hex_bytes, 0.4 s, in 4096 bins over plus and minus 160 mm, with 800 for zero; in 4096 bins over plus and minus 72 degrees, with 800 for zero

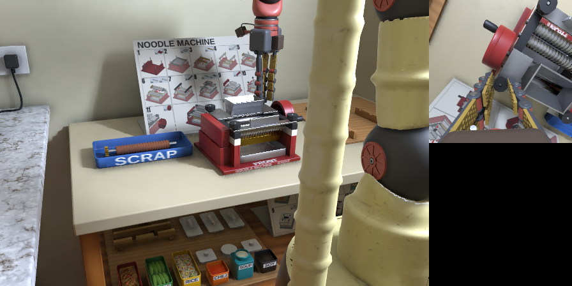R 137 296 1074, 0 100 -2, -58 -1 -82, 26. Camera 432, 0 38 92, 100 0 0

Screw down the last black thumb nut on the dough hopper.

7F58048077FF801939B09
